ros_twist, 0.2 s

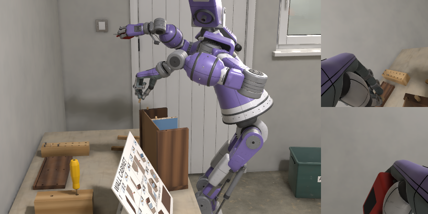R 557 -324 452, 67 -66 -34, 73 66 16, 33, tips -4 21 121, 21 65 124, 4 74 126, -16 67 122. L 311 390 318, 29 0 -96, -92 27 -28, 0, tips 15 -40 125, 24 -55 126, 6 -52 125, -10 -41 61. Base. Camera -52 2050 791, 16 -94 -29, -99 -17 -1

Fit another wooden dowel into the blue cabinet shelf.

right_twist: {linear: {x: 0.000, y: 0.000, z: 0.000}, angular: {x: 0.00, y: 0.00, z: 0.00}}
right_gripper: {position: 0.018}
right_thumb: {thumb_x: 0.000, thumb_y: 0.000, thumb_z: 0.000}
right_index: {index_x: 0.000, index_y: 0.000, index_z: 0.000}
right_middle: {middle_x: 0.000, middle_y: 0.000, middle_z: 0.000}
right_ring: {ring_x: 0.000, ring_y: 0.000, ring_z: 0.000}
left_twist: {linear: {x: -0.213, y: 0.071, z: 0.029}, angular: {x: 0.03, y: 0.30, z: -0.10}}
left_gripper: {position: 0.000}
left_thumb: {thumb_x: 0.000, thumb_y: 0.000, thumb_z: 0.000}
left_index: {index_x: 0.000, index_y: 0.000, index_z: 0.000}
left_middle: {middle_x: 0.000, middle_y: 0.000, middle_z: 0.000}
left_ring: {ring_x: 0.000, ring_y: 0.000, ring_z: 0.000}
cmd_vel: {linear: {x: 0.000, y: 0.000}, angular: {z: 0.00}}
